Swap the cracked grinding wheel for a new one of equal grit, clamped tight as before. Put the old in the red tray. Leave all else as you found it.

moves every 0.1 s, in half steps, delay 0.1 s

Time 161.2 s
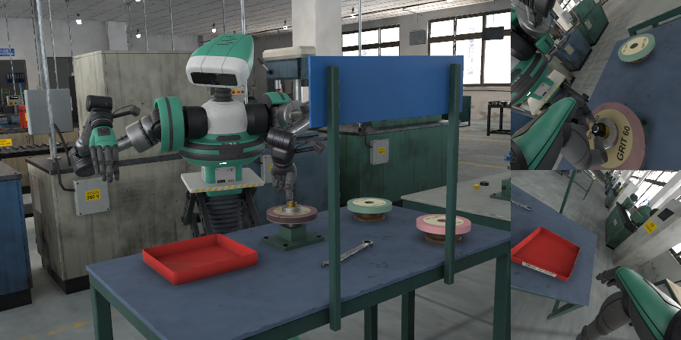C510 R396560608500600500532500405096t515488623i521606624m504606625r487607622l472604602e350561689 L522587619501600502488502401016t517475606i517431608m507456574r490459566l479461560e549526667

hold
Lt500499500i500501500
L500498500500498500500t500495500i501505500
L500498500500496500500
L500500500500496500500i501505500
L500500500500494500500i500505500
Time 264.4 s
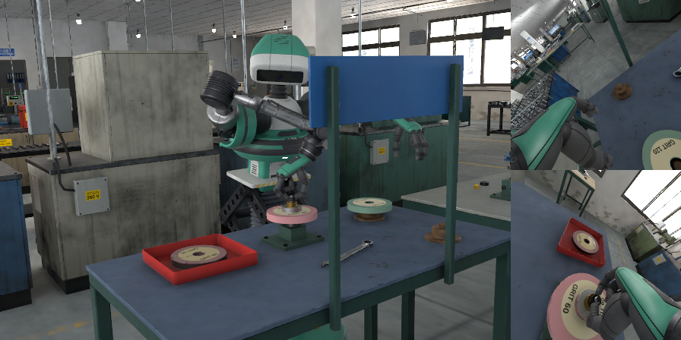C510 R524587619500600499402500478007t517531606i518561607m507544563r490543556l478541551e473505636 L623564669500600500444500583078t515500625i524407626m506406626r490460566l479461559e639530769

R500500500501496502500t499500500i500499500
R499500498501482502500t500499500i500501500
R497502499502460499500t500498500i500502500
R496500501502432499500t501497500i500503500e464494505
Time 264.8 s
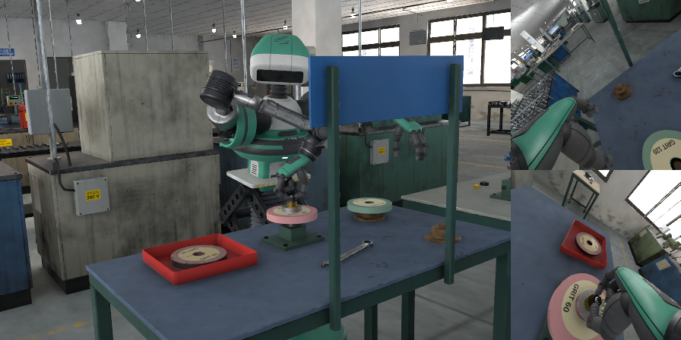C510 R524587618500600499405499469008t517531606i518562608m507544563r490543556l478541551e473505636 L623564669500600500443500583078t515500624i524407626m506406626r490460566l479461559e639530769

R496500501500406500500t500497500i500503500
R497500499500390500500t499494501i499505500m500499504r500500503l500500502
R498500501500386500500t499495501m500500506r500499504l500499503
R500500500500384500500t499496500m500500506r500498507l501498506e392524524
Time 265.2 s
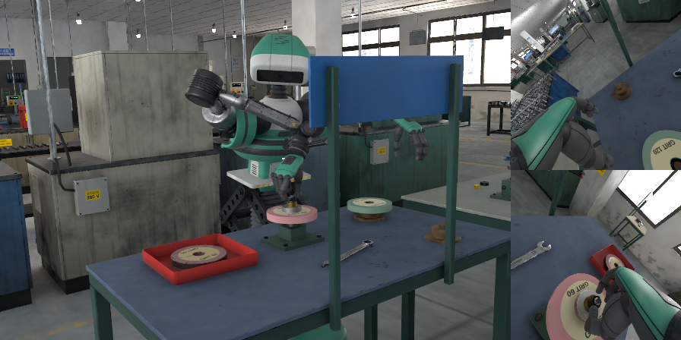C510 R524587618500600500448500414015t517525607i517567608m507544565r490542558l478541552e461503638 L623564669500600500444500583078t515500624i524407626m506406626r490460566l479461559e639530769

R502500499500384500500t500500499m500500506
R503500501500388500500t501502499m500499505r499500503l500500503
R503498501499394498500r500500502l500500502
R503498501499400498500m500500502r500500502l500500502
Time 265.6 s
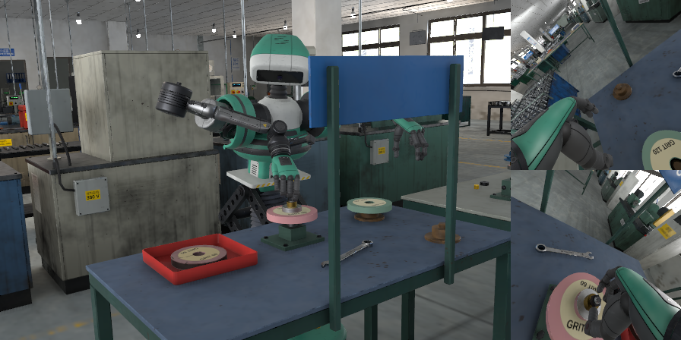C510 R524587618499600500529500404017t517524606i517568608m507543573r490541563l478540557e437511645 L623564668500600500444500583078t515500625i524407626m506406626r490460566l479461559e639530769

R504500499499406498500
R504500499499412498500r500499501
R502500499501414497500
R501500497502416499500r500500501
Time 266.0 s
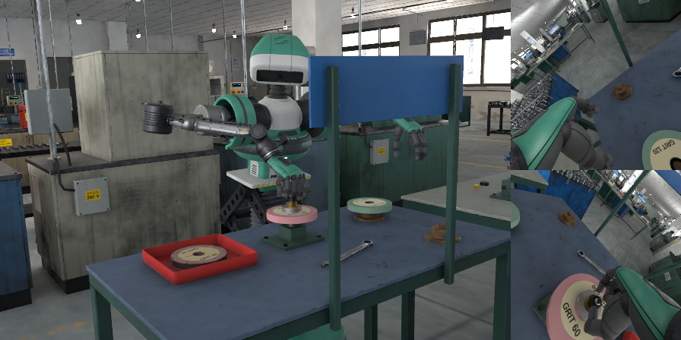C510 R524587618499600499583500444016t517525606i517568608m507543574r490540565l478540559e423525652 L623564669500600500443500583078t515500624i524407626m506406626r490460566l479461559e639530769

R500500496500418500500
R499500498500418500500
R499500498500416500500
R499500498500412500500
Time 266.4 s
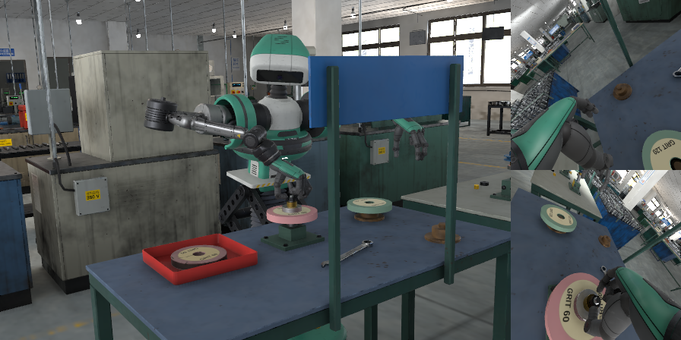C510 R524587617499600499600501502016t517525606i517568608m507543574r490540566l478540559e425522651 L623564669500600500443500583078t515500625i524407626m506406626r490460566l479461559e639530769

R500498500500402500500
R501498502502390499500
R501498502502384499500
R501500502502384499500
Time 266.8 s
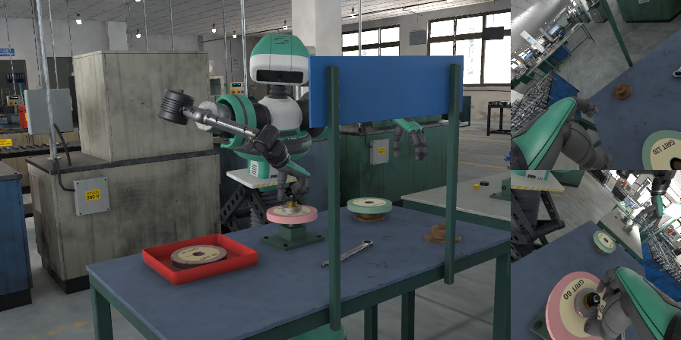C510 R525587618499600499571501570016t517525606i517568608m507543574r490540566l478540559e439516642 L623564669500600500443500583078t515500624i524407626m506406626r490460566l479461559e639530769

R499500503500384500500
R499500503500384500500
R497500503499384503500
R496500501499384503500
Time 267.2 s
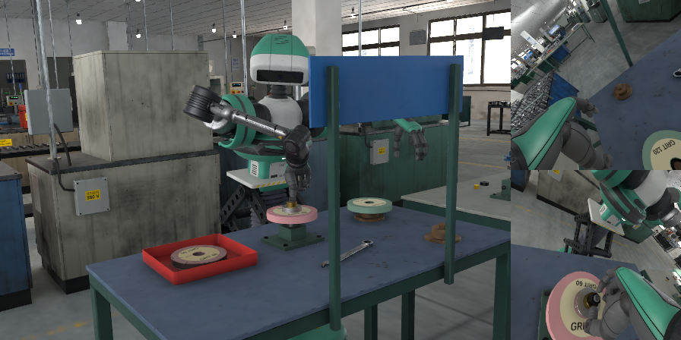C510 R525587618501600500493500600016t517525606i517568608m507543574r490540566l478540559e460515634 L623564668500600500443500582078t515500624i524407626m506406626r490460566l479461559e639530769

R496498501498384501500
R496498500498388501500
R496498500499408503500
R496500500499432503500
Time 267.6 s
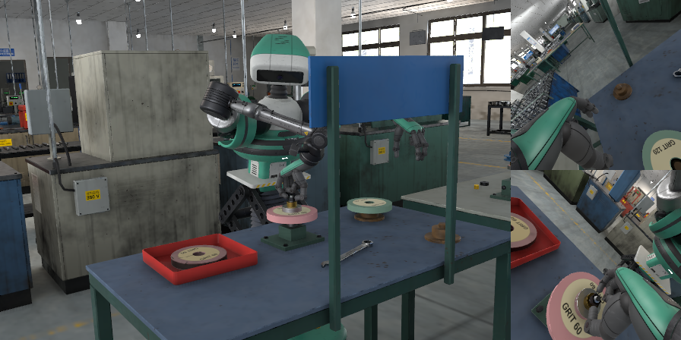C510 R525587619500600501422500563016t517525606i517568608m507543574r490540566l478540559e472512633 L623564669500600500444500583078t515500625i524407626m506406626r490460566l479461559e639530769

R497500499498462501500
hold
R499500498500498500500
hold
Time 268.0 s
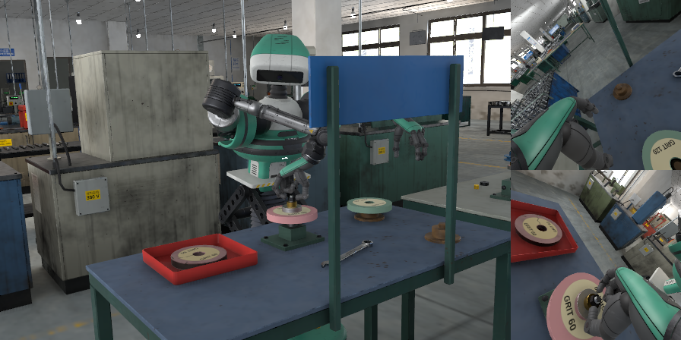C510 R524587619500600500409500542016t517525606i517568608m507543574r490540566l478540559e474511634 L623564669500600500444500583078t515500624i524407626m506406626r490460566l479461559e639530769

hold
R499498503498502501500t500503500i500497500
Rt500505500i501495500
R500500500500504500500i501495500
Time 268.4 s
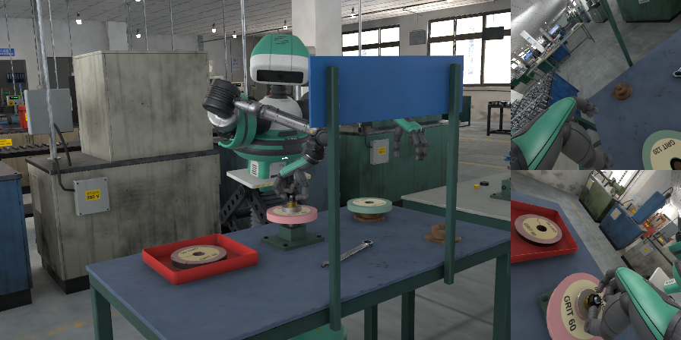C510 R524587619499600500410499543014t517527606i517567608m507543574r490540566l478540559e474511634 L623564669500600500443500583078t515500625i524407626m506406626r490460566l479461559e639530769

R500500500500504500500t500503500i501495500
R500500500500506500500i500495500
R500500500500512500500t500497500i500499500
R500500500500530500500t500500499i500497498m500500499r500500499
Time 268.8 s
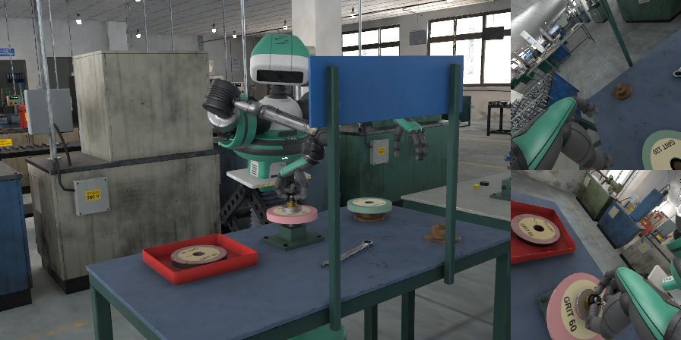C510 R524587619499600500411499547008t517530607i518562608m507543574r490540566l478540559e474511634 L623564669500600500443500583078t515500624i524407626m506406626r490460566l479461559e639530769

R502500499500554500500t500504498i501495497m500500497r500500497l501500498
R504500499499582498500
R503500497499602498500i501495498m500500497r500500497l501500497
R503500497500612500500t501503498i501494497m500500497r500500497
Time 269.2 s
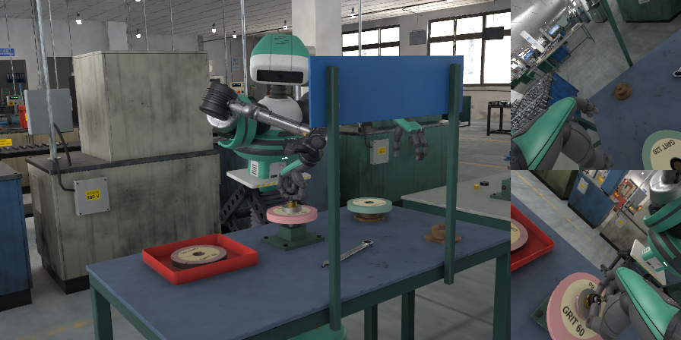C510 R525587619500600500442500582007t517531605i518561607m507543571r490540564l479540557e472513633 L623564669500600500444500583078t515500624i524407626m506406626r490460566l479461559e639530769

R503500497500614500500t501503498m500500497r500500497l500500498
R503500497500614500500m500500497r500500497l500500498
R501500497499616498500m500500497r500500497l500500498
R501500497499616498500t499502499i501493497m500500497l500501498
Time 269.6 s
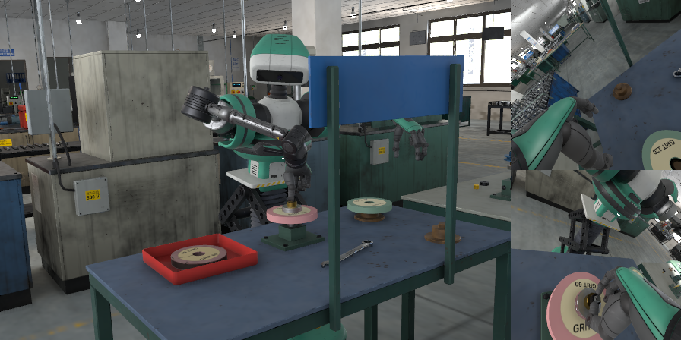C510 R525587618499600500523500597006t519532605i518562607m507544567r490540560l479540554e458515634 L623564669500600500444500583078t515500625i524407626m506406626r490460566l479461559e639530769

R501500497499614498500m500500497r500501497l500501498
R501500497499614498500l500501498
R502502499500612500500m500501498
R502502499500602500500t498503498r499501499l500501499
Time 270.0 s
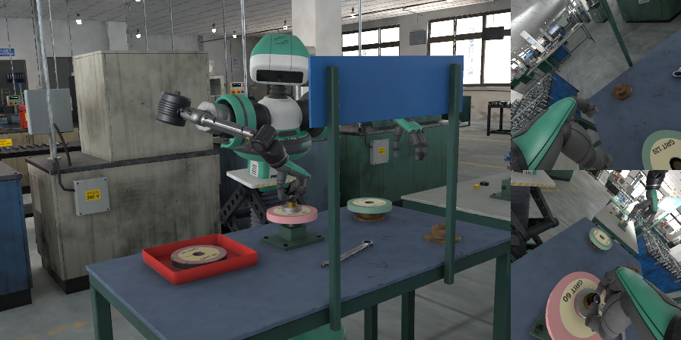C510 R524587617499600499589501547006t519532606i518562607m507544564r490541557l478541552e437518643 L623564669500600500444500583078t515500624i524407626m506406626r490460566l479461559e639530769

R503502501499590498500m500501499
R503502501499584498500
R505502502502582499500r500502499
R505502502500582500500
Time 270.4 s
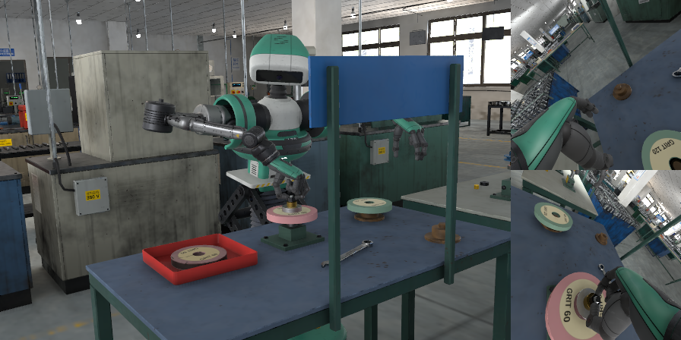C510 R524587617499600499598500481007t517531606i518561607m507545563r490542556l478542551e424524651 L623564669500600500444500583078t515500625i524407626m506406626r490460566l479461559e639530769

R503502501500584500500
R502502499501588502500e517480487
R500502500499590503500
R498502501499596503500
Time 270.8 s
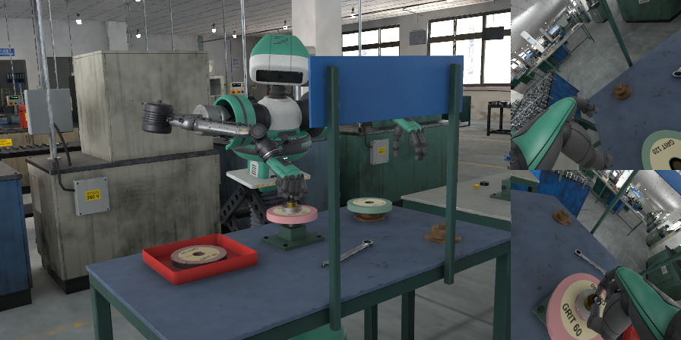C510 R524587617500600500568500427007t516531606i518561607m507545563r490543556l478542551e423524652 L623564669500600500443500582078t515500625i524407626m506406626r490460566l479461559e639530769

R497502499499602503500e592414454
R497502499500608504500
R497502499500612504500
R497502499500616504500
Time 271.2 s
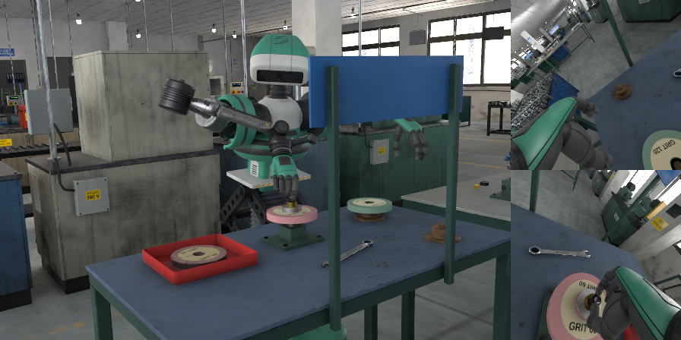C510 R524587618501600500500500400007t517531606i518561607m507545563r490543556l478542551e440509644 L623564669500600500443500582078t515500624i524407626m506406626r490460566l479461559e639530769

R497502499499616503500
R499502498501616502500
R500500500501616504500
R500500500501600504500e561516485
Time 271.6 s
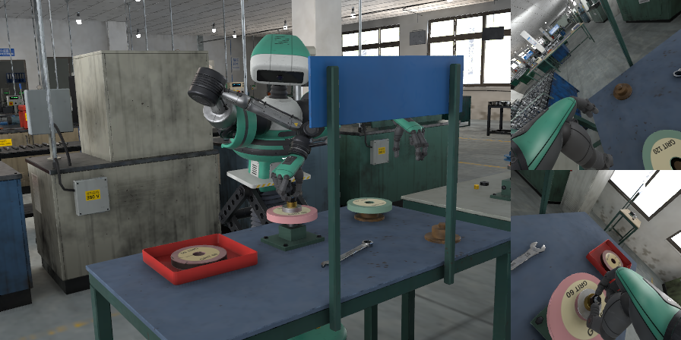C510 R524587618501600499425500434007t516531606i518561607m507545563r490543556l478542551e463502638 L623564669500600500443500582078t515500624i524407626m506406626r490460566l479461559e639530769

R500500500501578502500
R500500500501548502500t502504497
hold
R500500500503504501500
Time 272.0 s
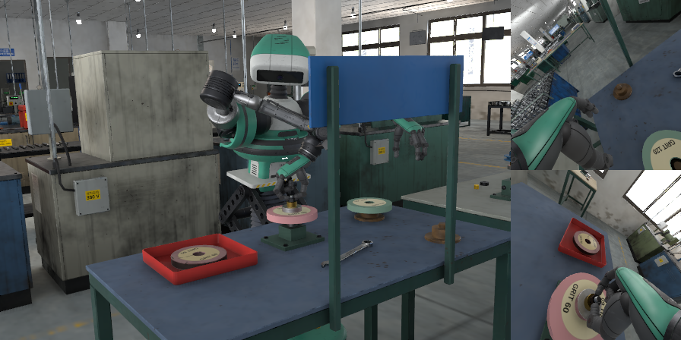C510 R524587619500600499403500477007t517531606i518561607m507545563r490543556l478542551e473505636 L623564669500600500444500583078t515500625i524407626m506406626r490460566l479461559e639530769

hold
Rt501503499i501494497
R499500498501498502500t500502499i500497499
R499500498501494502500t500499500i500501500
R499502498503478501500
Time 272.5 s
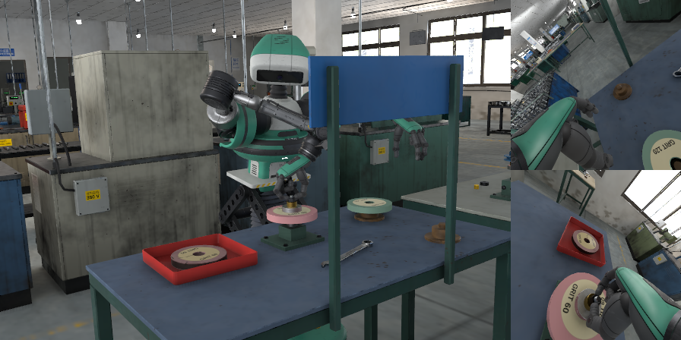C510 R524587619500600499403500478007t517531607i518561607m507545563r490543556l478542551e473505636 L623564669500600500443500583078t515500624i524407626m506406626r490460566l479461559e639530769

R497502499503456501500t501498500i500502500
R498500501501426502500t500497500i500503500
R498500501500400500500t499496500i499504500e442492510
R498500501500388500500t499494501i499505500m500499505r500498504l501498502
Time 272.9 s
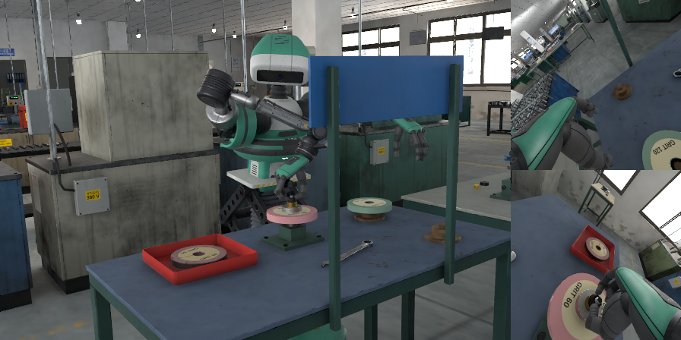C510 R524587618500600500415500448010t518529606i518563608m507545563r490543556l478542551e469503637 L623565668500600500444500583078t515500624i524407626m506406626r490460566l479461559e639530769

R498500501500386500500t499495500m500498507r500499503l501497503
R500500500500384500500t501499500m500498508r500498507l500498505
R502498499500384500500m500500506r500500504
R503498501500388500500r500500502l500500503
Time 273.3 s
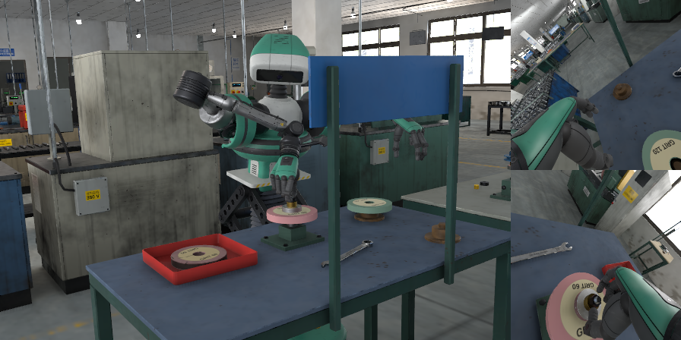C510 R524587618500600500482500402017t516523607i517568608m507543570r490541560l479539554e449505641 L623564669500600500444500583078t515500625i524407626m506406626r490460566l479461559e639530769

R503500501499394498500t500501500m500501502r500500502
R504500500499400498500l501500502
R504500499499408498500r500500502
R504500499499412498500r500500502l500500502
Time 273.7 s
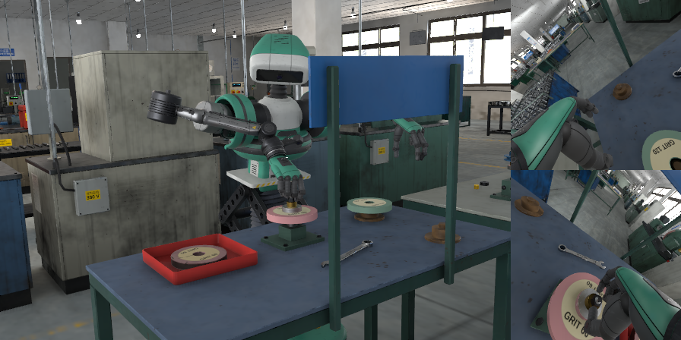C510 R524587618499600500557500418016t517525607i517568608m507544573r490541564l478539558e427518650 L623564669500600500444500583078t515500625i524407626m506406626r490460566l479461559e639530769

R502500499499416498500m500500501
R501500497500418500500r500499501l500500501
R499500496500420500500r500499501
R499500496500420500500
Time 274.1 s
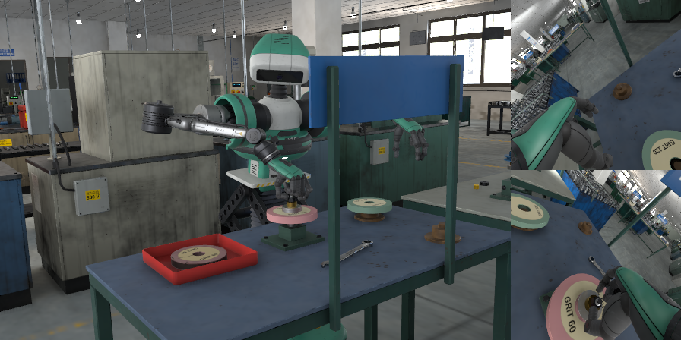C510 R524587618499600499595501467016t517525607i517568608m507544574r490541566l478539559e423524652 L623564669500600500443500582078t515500624i524407626m506406626r490460566l479461559e639530769

R499500498500418500500
R500498500500412500500
R500498500502400499500
R500498500502390499500
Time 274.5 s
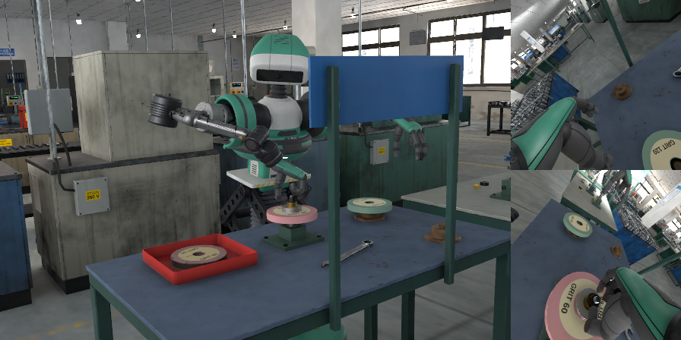C510 R524587617499600499596502528016t517525607i517568608m507544574r490540566l478539560e431518647 L623564669500600500443500583078t515500624i524407626m506406626r490460566l479461559e639530769

R501500502500384500500
R501500504500384500500
R501500504501384502500
R499498503501384502500
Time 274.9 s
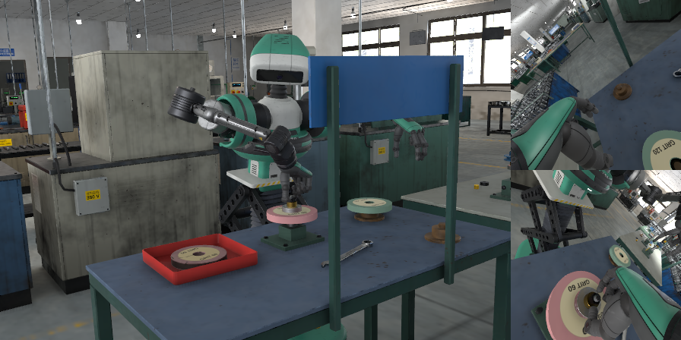C510 R525587618500600499544501590016t517525607i517568608m507544574r490540566l478539560e450515637 L623564668500600500443500582078t515500624i524407626m506406626r490460566l479461559e639530769

R496498501501384502500
R496500501500384500500
R496500501498384501500
R494500500498390501500
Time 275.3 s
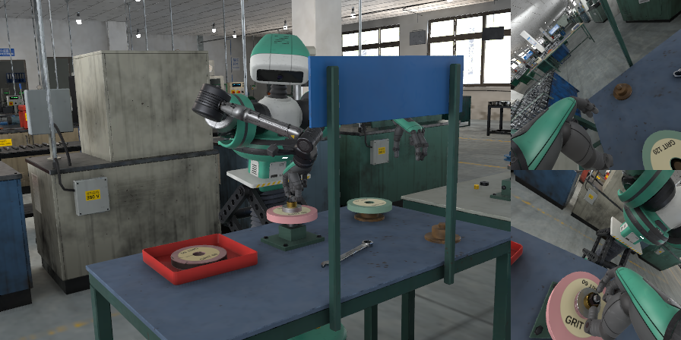C510 R525587619501600501460499592016t517525607i517568608m507544574r490540566l478539560e468514633 L623564668500600500443500582078t515500624i524407626m506406626r490460566l479461559e639530769

R496498500499408503500
R497498499498434501500
R497500499498466501500
R497500499498488501500
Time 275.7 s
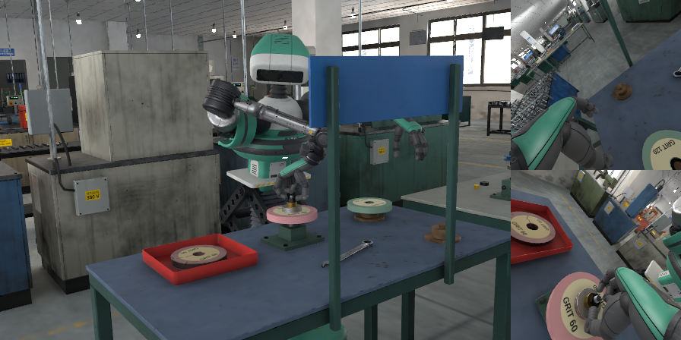C510 R525587619500600501412500547016t517525607i517568608m507544574r490540566l478539560e474511634 L623564669500600500444500583078t515500625i524407626m506406626r490460566l479461559e639530769

hold
hold
R500500500500502500500t500504500i500497500
R500498500500504500500t500505500i500495500
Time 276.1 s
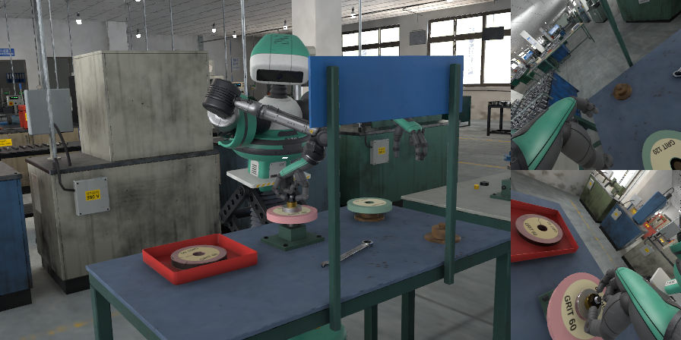C510 R524587619500600500409500542016t517525607i517568608m507544574r490540566l478539560e475511634 L623564669500600500443500583078t515500625i524407626m506406626r490460566l479461559e639530769

R500498500500504500500
R500500500500504500500i500495500
R500500500500506500500t500502500i500495500
R500500500500512500500t500497500i500499500
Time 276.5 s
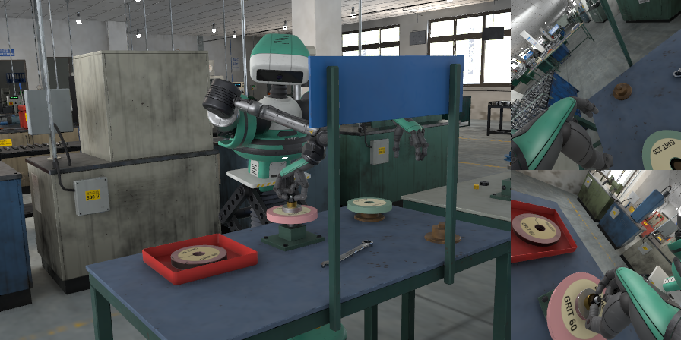C510 R524587619499600500411499545009t517530607i518563608m507544574r490540566l478539560e475511634 L623564669500600500443500583078t515500624i524407626m506406626r490460566l479461559e639530769

R500500500500530500500t500501498i500497498m500500499r500500499l500500499
R502500499500554500500t500505497i501494496m500500497r500500497l501500497
R502500499498582501500t501508497i502492496
R502500499497602499500t501505498i501494497m500500497r500500497l501501497
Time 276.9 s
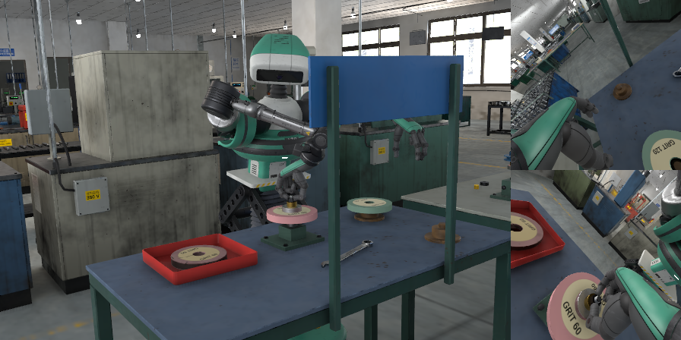C510 R525587619499600500428499569007t517531605i518562607m507544572r490540564l479539558e474512633 L623564669500600500444500583078t515500624i524407626m506406626r490460566l479461559e639530769

R503500497499612498500t501506498i501493497m500500497r500500497l501501497
R503500497501614497500m500500497r500500497
R503500497500614500500t501507497i502490496m500500497r500500497l500500498
R503502497500614500500m500500497r500500497l500500498
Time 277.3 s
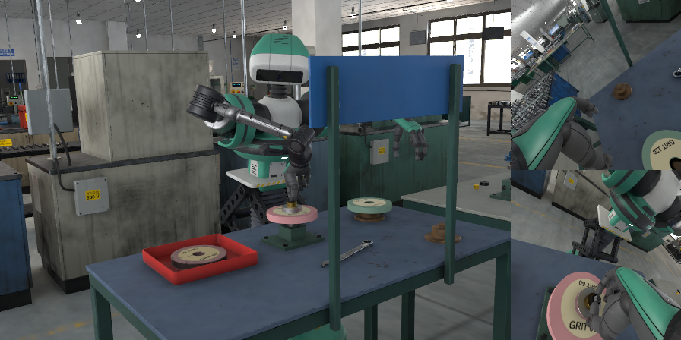C510 R525587618500600500502500600006t518532606i518562607m507544569r490540561l479540554e462514634 L623564669500600500444500583078t515500624i524407626m506406626r490460566l479461559e639530769

R501502497499614498500t500507497m500500497l500500498
R501502497499614498500
R501502497499614498500m500500497r500501498l500501499
R501502497499610498500
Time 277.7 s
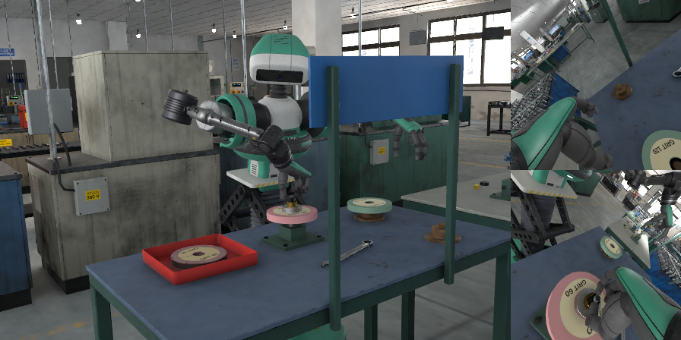C510 R525587618499600499577501564006t519532606i519561607m507544565r490540558l479540552e442516640 L623564669500600500444500583078t515500624i524407626m506406626r490460566l479461559e639530769

R502504499500600500500
R503504501500590500500m500501499r499501499l500501499
R503504501500584500500
R505504502499580498500
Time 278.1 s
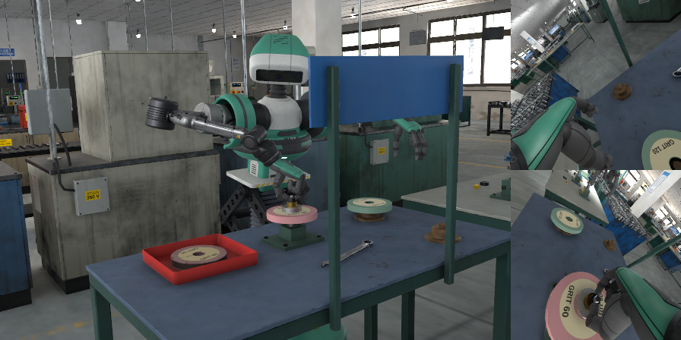C510 R524587617499600499600501497006t518531606i519561608m507544563r490541557l478541551e427521649 L623564669500600500444500583078t515500624i524407626m506406626r490460566l479461559e639530769

R505502502500578500500r500502499
R503504503500580500500
R503504501499584503500e509494490
R500504500499588503500e526488477
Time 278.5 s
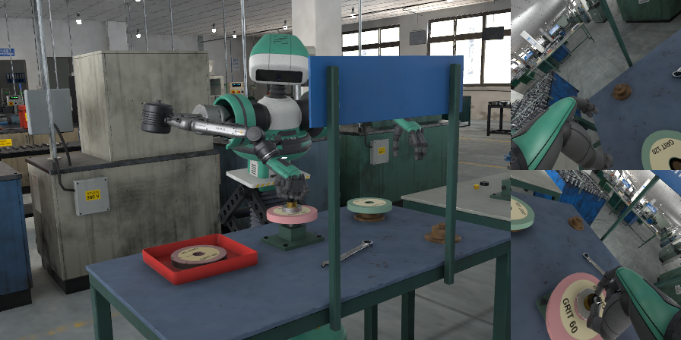C510 R523587617500600500581500441007t516531607i519561608m507545563r490543556l478542551e422524653 L623564669500600500444500583078t515500624i524407626m506406626r490460566l479461559e639530769

R500504500499594503500e552458463
R498504501499600503500
R500504500499594503500
R500504500499578503500e588444462
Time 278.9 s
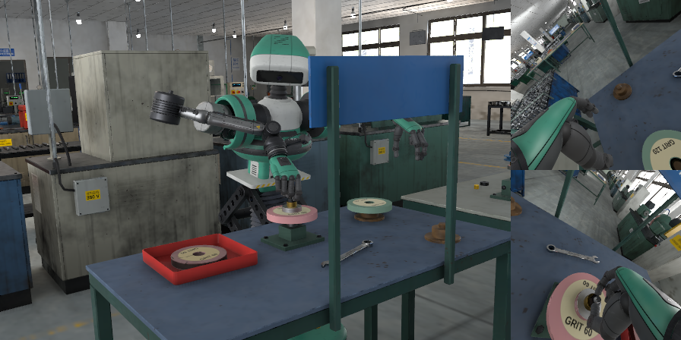C510 R524587618501600500525500403007t516531607i519561608m507545563r490543556l478542551e431517647 L623564669500600500443500582078t515500625i524407626m506406626r490460566l479461559e639530769

R500504500499550503500t504508496
R500502500499522503500
hold
hold
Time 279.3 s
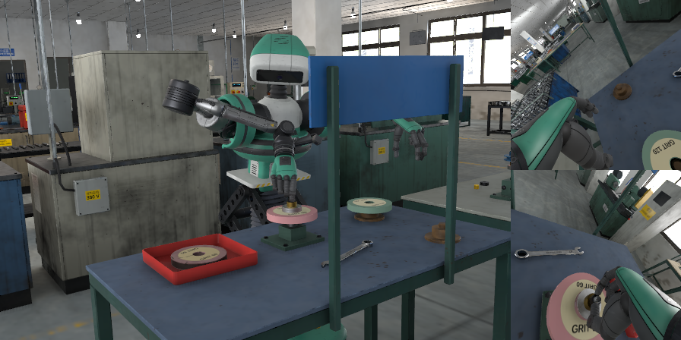C510 R524587618501600499494499400006t516531606i519561608m507545563r490543556l478542551e443509642 L623564669500600500444500583078t515500625i524407626m506406626r490460566l479461559e639530769

R499502498499502503500
R502502499499514503500t504513493i502487493r500500501
R502502499501528502500t504517490i503483490
R502502499501536502500
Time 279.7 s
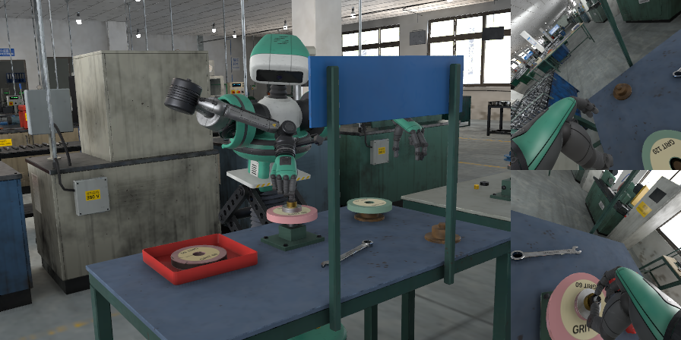C510 R524587618501600499487499401006t517532606i519561608m507545563r490543556l478542551e445509641 L623564669500600500443500582078t515500625i524407626m506406626r490460566l479461559e639530769

R502502499501538504500t504518490i503482490r500500499
R500502500500538504500
R500502500499538503500
R500502500501538502500
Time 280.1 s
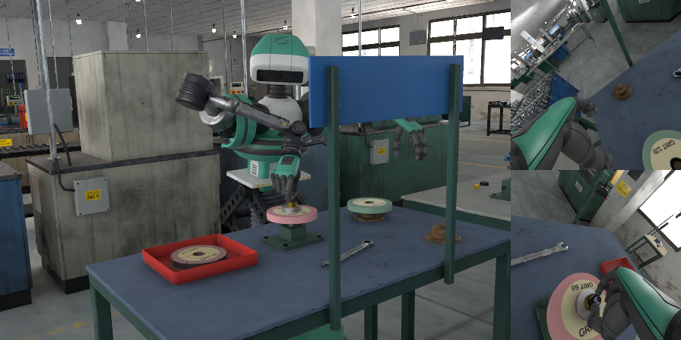C510 R524587618500600499460499408006t516532607i518561608m507545563r490543556l478542551e454506639 L623564669500600500443500582078t515500624i524407626m506406626r490460566l479461559e639530769

R500502500501538502500e532504490
R498502501501538502500
R498502501501536502500
R500500500500498500500 L500500500
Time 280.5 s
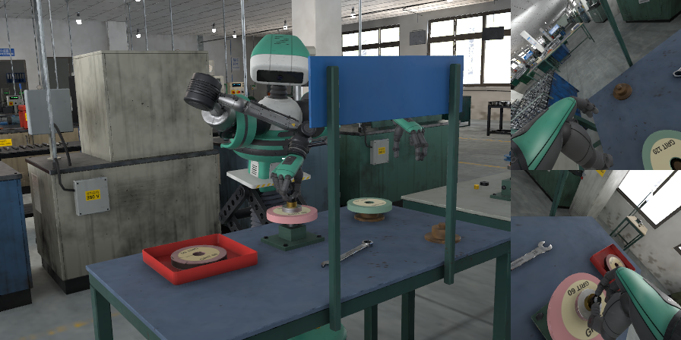C510 R524587618501600500437500422006t515532607i518561608m507545563r490543556l478542551e460506637 L623564669500600500443500582078t515500624i524407626m506406626r490460566l479461559e639530769

hold
hold
hold
hold
